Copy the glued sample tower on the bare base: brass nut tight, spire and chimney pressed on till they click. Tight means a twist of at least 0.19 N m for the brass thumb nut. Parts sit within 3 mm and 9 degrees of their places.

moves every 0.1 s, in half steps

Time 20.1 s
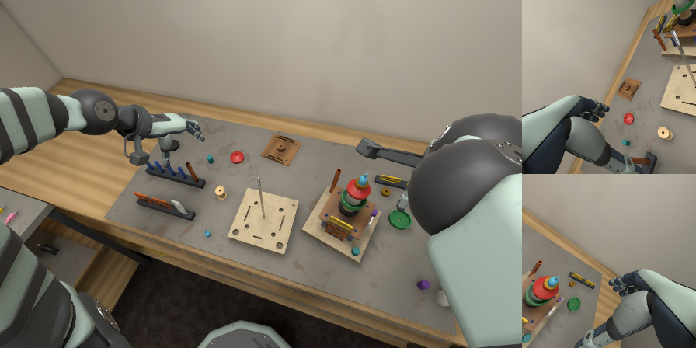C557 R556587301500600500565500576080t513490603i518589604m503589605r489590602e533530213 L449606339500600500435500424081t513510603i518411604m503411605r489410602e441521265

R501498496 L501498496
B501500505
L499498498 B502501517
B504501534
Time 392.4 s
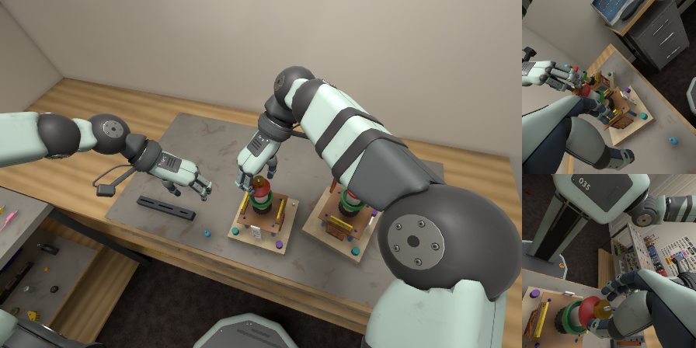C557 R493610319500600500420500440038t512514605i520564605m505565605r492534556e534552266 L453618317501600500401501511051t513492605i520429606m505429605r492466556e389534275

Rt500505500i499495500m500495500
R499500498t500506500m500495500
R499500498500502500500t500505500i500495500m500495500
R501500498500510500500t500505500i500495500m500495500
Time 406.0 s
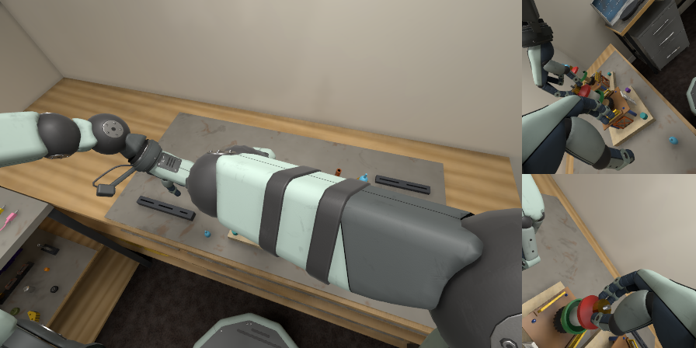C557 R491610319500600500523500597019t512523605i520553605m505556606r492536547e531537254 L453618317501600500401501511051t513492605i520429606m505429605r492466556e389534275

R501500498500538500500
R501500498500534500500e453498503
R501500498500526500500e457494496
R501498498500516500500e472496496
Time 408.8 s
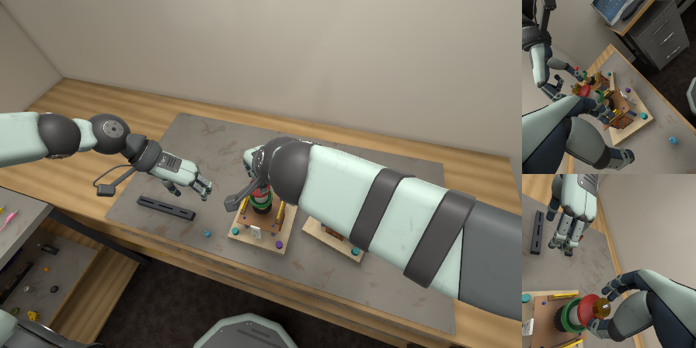C557 R491610319500600500454500589037t512514604i520564605m505564605r492533555e549540249 L453618317501600500401501511051t513492605i520429606m505429605r492466556e389534275

R501498498500416500500
R499498498501416502500
R499500498502418501500
R501500498502416499500
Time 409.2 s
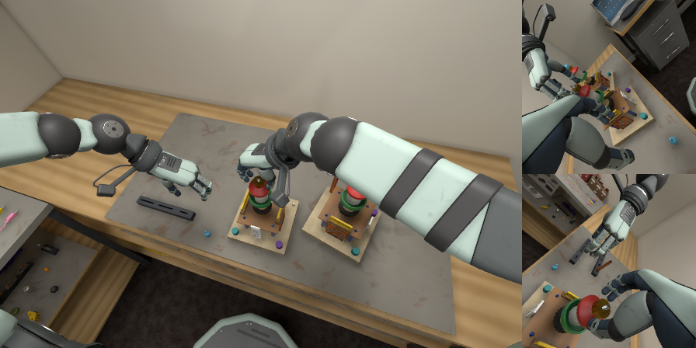C557 R491610319499600500412499547037t512514604i520564605m505564605r492533555e554546252 L453618317501600500401501511051t513492605i520429606m505429605r492466556e389534275

R501500498500416500500
R499500498500416500500
R499500498500416500500
R499500496500418500500
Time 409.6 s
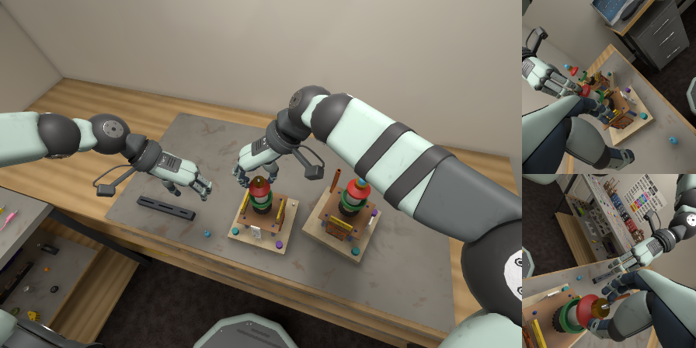C557 R491611319499600500401500488037t512514604i520564605m505564605r492533555e545549260 L453618317501600500401501511051t513492605i520429606m505429605r492466556e389534275

R501500496500422500500
R502498493500434500500
R504498493499454498500
R505498495499476498500
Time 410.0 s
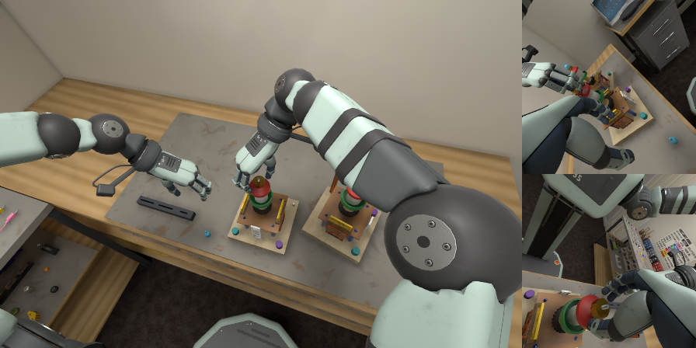C557 R491610319500600500417500444037t512514604i520564605m505564605r492533555e534552266 L453618317501600500401501511051t513492605i520429606m505429605r492466556e389534275

R503500495500492500500
R501500496
hold
Rt500502500i500498500m500498500
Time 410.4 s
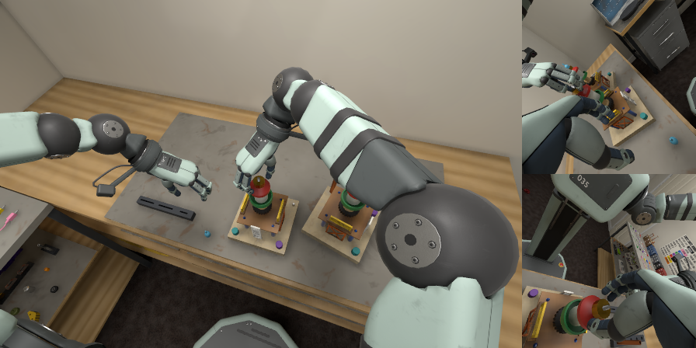C557 R492611319500600500419500441037t512514604i520564605m505564605r492533555e534552266 L453618317501600500401501511051t513492605i520429606m505429605r492466556e389534275

R501498498t500505500i500495500m500495500
hold
Rt500504500i500495500m500495500
R503500497500502500500t500504500i500495500m500495500
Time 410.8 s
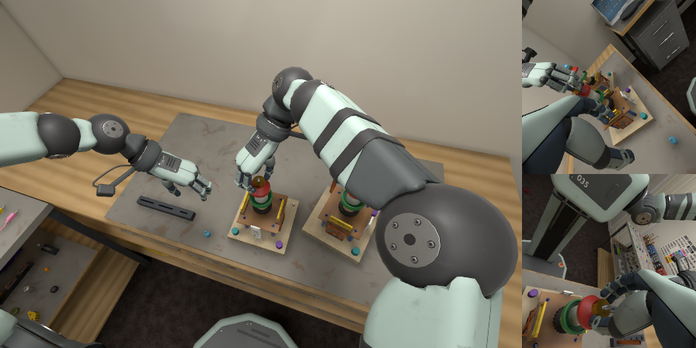C557 R492610319500600500419500441027t513519604i520559605m505559605r492533555e533552266 L453618317501600500401501511051t513492605i520429606m505429605r492466556e389534275

R501498498500510500500i500495500m500495500
R501498498500520500500t500504500i500495500m500495500
R501498496500530500500t500499500i500495500m500495500
R501498496500536500500i500495500m500499500
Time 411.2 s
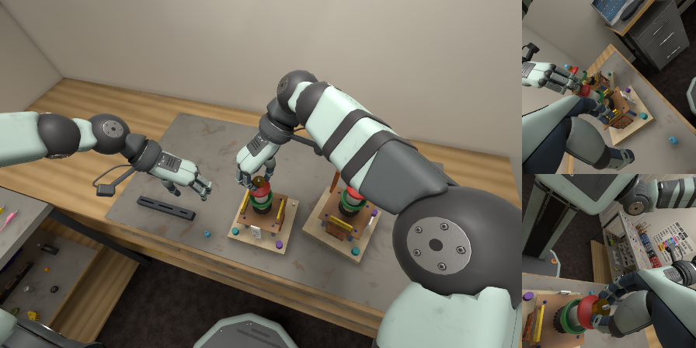C557 R492610319500600500411500455022t512520605i520553606m505555606r492533555e537551265 L453618317501600500401501511051t513492605i520429606m505429605r492466556e389534275

R501498498500538500500t501504499i499499499m500498499
R504498499500538500500t501510498i499499499m500497498r500501498
R502498499501540502500t502513498i499498499m500495498r500500497
R501498498502538501500t501508498
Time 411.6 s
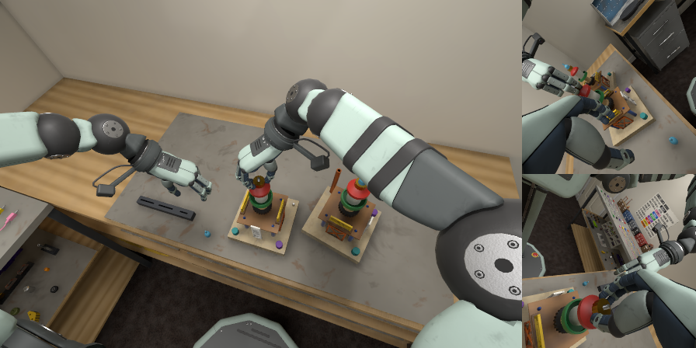C557 R492610319499600500402499482020t513522604i520554605m505555606r492534553e543549261 L453618317501600500401501511051t513492605i520429606m505429605r492466556e389534275

R501498498502538499500r500500498e529500486
R499498498500538500500r500500498
R499498498500538500500r500500498
R502498499500538500500
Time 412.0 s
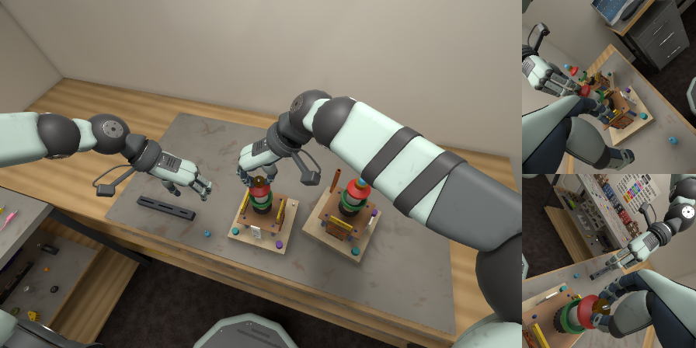C557 R492610319500600500400500509020t513522604i520553605m505555606r492534551e549548257 L453618317501600500401501511051t513492605i520429606m505429605r492466556e389534275

R502498499500538500500t500507499r500500498
R502498499500540500500
R501498498500538500500t500509499i499496499m500494498r500501498
R501498498502538499500t500510498
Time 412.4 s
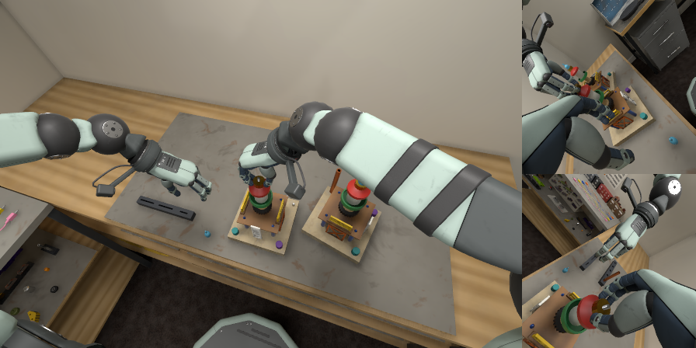C557 R492610319500600500407500536020t513522605i520553605m505555606r492534549e553547254 L453618317501600500401501511051t513492605i520429606m505429605r492466556e389534275

R501498498502538499500t500509498r500501498
R501498498500538500500t500507498i500497499m500495498
R503498497500538500500r500501499
R503500497500538500500
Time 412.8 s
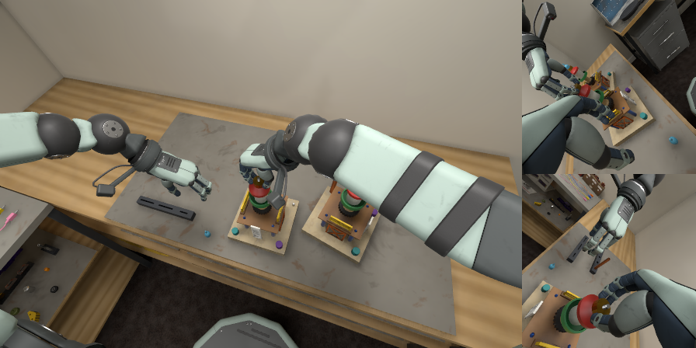C557 R492610319500600500420500561020t513522604i521554605m505556606r492535547e554545251 L453618317501600500401501511051t513492605i520429606m505429605r492466556e389534275

R503498497500540500500i499497499
R501498498500538500500t500507498i499496499m499493497e496494499
R501498498500538500500
R502498499500538500500t501506499i499497499m500494498
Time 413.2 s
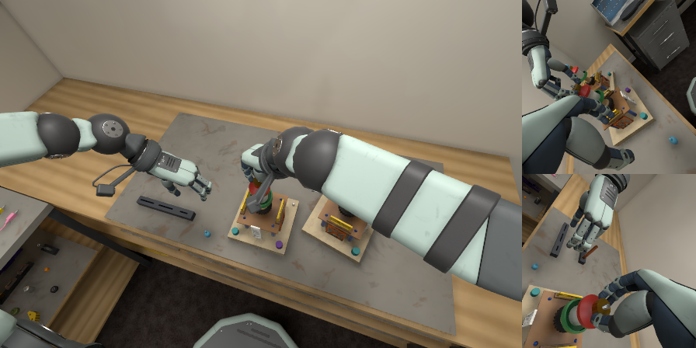C557 R491610319500600500440500580019t512522604i520554605m505555605r492536547e553543250 L453618317501600500401501511051t513492605i520429606m505429605r492466556e389534275

R503498497502538499500
R503500497502538499500t501508498i499497499
R501500498500538500500t500507498
R501500498500538500500
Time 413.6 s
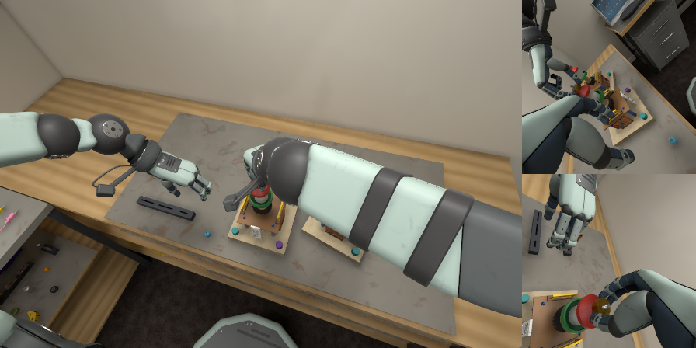C557 R491611319500600500465500594020t513522604i520554605m505555605r492536547e548540250 L453618317501600500401501511051t513492605i520429606m505429605r492466556e389534275

R501498498500538500500
R501498498500538500500t500507499
R504498499500538500500
R504498499500538500500
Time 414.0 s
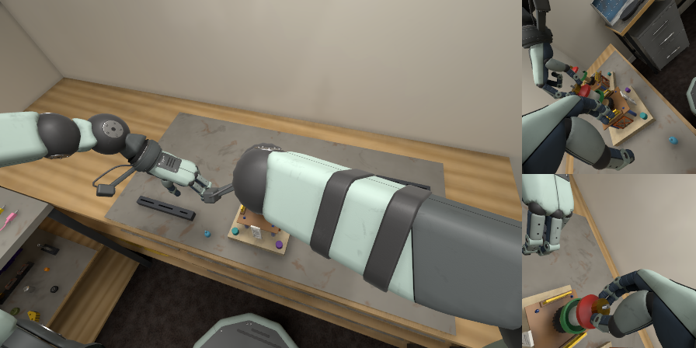C557 R491610319500600500492500600020t513522604i520554605m506555605r492536547e541537250 L453618317501600500401501511051t513492605i520429606m505429605r492466556e389534275

R504500499500538500500
R503500497500538500500
R503498497500538500500
R503498497500540500500e458502512
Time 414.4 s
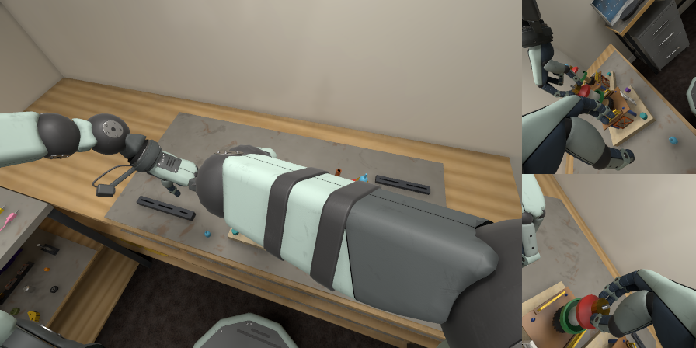C557 R492610319500600500520500598020t512521605i520554605m506554605r492536547e533535251 L453618317501600500401501511051t513492605i520429606m505429605r492466556e389534275

R503498497500540500500
R501500496500538500500
R501498498501532498500
R501498498499526498500
